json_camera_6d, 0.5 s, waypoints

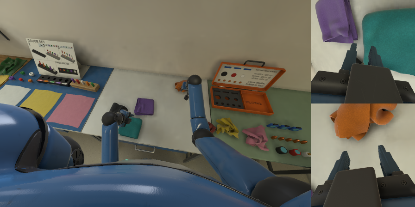R 236 -104 890, 7 10 99, 98 16 -8, 65. L -171 96 792, 24 8 97, -41 91 2, 29. Base. Head 10 58. Camera 1598, 0 -53 -85
{"right": {"position": [0.236, -0.104, 0.890], "rotation": [0.171, -0.981, 0.092, 0.983, 0.164, -0.083], "gripper": 0.065}, "left": {"position": [-0.171, 0.096, 0.792], "rotation": [0.881, 0.399, -0.253, -0.407, 0.913, 0.021], "gripper": 0.029}, "base": [0.000, 0.000, 0.000], "head": [0.174, 1.013]}

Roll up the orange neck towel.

{"right": {"position": [0.258, -0.101, 0.890], "rotation": [0.383, -0.920, 0.078, 0.923, 0.385, 0.010], "gripper": 0.055}, "left": {"position": [-0.171, 0.096, 0.792], "rotation": [0.881, 0.399, -0.253, -0.407, 0.913, 0.021], "gripper": 0.029}, "base": [0.000, 0.000, 0.000], "head": [0.176, 1.013]}
